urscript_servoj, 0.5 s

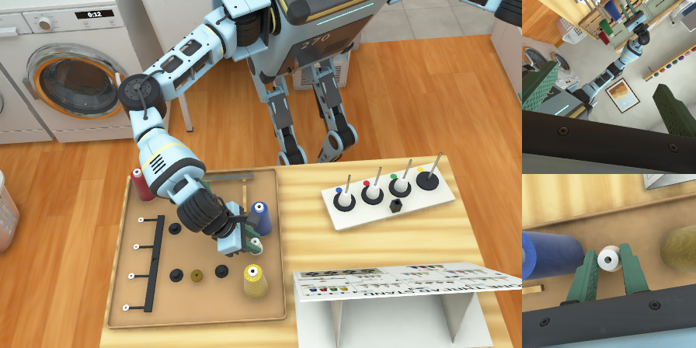R joints 107 74 -88 81 -65 68 -68, 531 -457 59, 19 45 -87, 93 -37 0, 26. L joints 116 28 -57 41 135 -104 51, 616 184 317, -27 -89 -38, 50 -46 73, 110. Torso joints 383. Base. Camera 954 -587 1008, -52 20 -83, 44 89 -6
servoj([1.8705, 1.2874, -1.5318, 1.4224, -1.1265, 1.1793, -1.1841]) # right
rq_move(196) # right
servoj([2.0197, 0.4846, -1.0025, 0.7167, 2.3533, -1.8193, 0.8965]) # left
rq_move(0) # left
set_torso([0.383])
set_base([0.000, 0.000, 0.0000])

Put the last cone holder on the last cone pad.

servoj([1.9019, 1.2989, -1.5130, 1.4505, -1.1422, 1.2082, -1.1259]) # right
rq_move(255) # right
servoj([2.0194, 0.4855, -1.0023, 0.7180, 2.3535, -1.8190, 0.8968]) # left
set_base([0.000, 0.000, -0.0002])
